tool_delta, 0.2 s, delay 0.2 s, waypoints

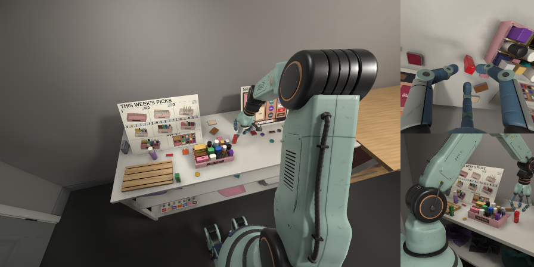R 227 588 500, -9 100 0, -100 -9 0, 39, tips 0 -28 146, 24 13 147, -24 14 146. Base. Camera 693, 0 77 64, 100 0 0

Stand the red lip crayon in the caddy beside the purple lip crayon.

R500497524500500500501t500500500i500500500m500500500 B500500500
